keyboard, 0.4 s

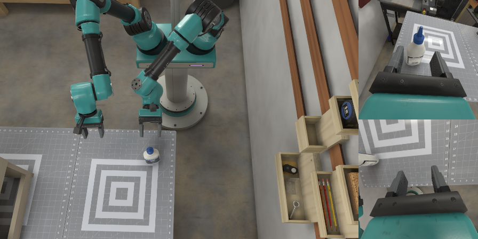R -349 1089 405, 4 86 -51, -100 1 -6, 56. L -117 1104 408, 0 26 -97, -100 0 0, 62. Camera 1253, 0 92 39, 100 0 0

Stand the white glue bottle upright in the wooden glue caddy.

L> s11
